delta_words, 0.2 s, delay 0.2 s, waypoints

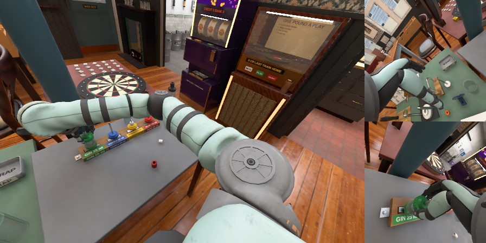R -321 422 344, 0 100 1, -3 -1 100, 33, tips 13 15 105, 18 61 106, 3 61 105. L -481 231 27, 0 100 0, 79 0 -61, 81, tips 13 10 103, 18 -89 104, 3 -90 105. Base. Head -52 37. Camera 515, 7 67 74, 99 -11 0

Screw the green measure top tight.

R left 1 tipaway 0 close 15t501509498i500495499m501496499 L right 0 tipaway 0 B500500500 E501500
